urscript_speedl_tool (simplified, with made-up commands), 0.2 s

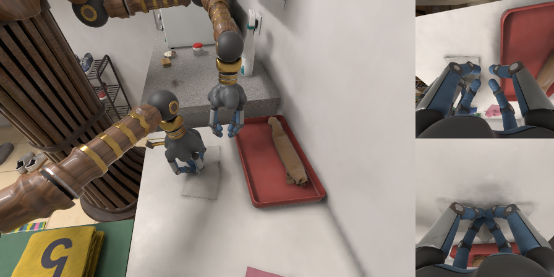R -79 583 397, 19 98 -3, 73 -12 67, 4, tips 0 -14 174, 11 1 172, 0 10 172, -11 -2 172. L 39 506 504, -4 97 -24, 73 19 66, 34, tips 0 27 179, 26 0 179, 0 -27 179, -26 0 179. Base. Camera 1419, -4 74 68, 100 5 0

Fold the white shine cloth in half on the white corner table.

right: speedl(in_tool([0.002, -0.006, -0.006, 0.00, 0.00, 0.00]), a=5)
right: rq_move(255)
right: set_thumb([0.000, 0.009, -0.003])
right: set_index([0.000, 0.000, 0.000])
right: set_middle([0.000, -0.007, -0.003])
right: set_ring([0.000, 0.000, 0.000])
left: speedl(in_tool([0.000, 0.000, 0.000, 0.00, 0.00, 0.00]), a=5)
left: rq_move(210)
left: set_thumb([0.000, 0.000, 0.000])
left: set_index([0.000, 0.000, 0.000])
left: set_middle([0.000, 0.000, 0.000])
left: set_ring([0.000, 0.000, 0.000])
set_base([0.000, 0.000, 0.00])
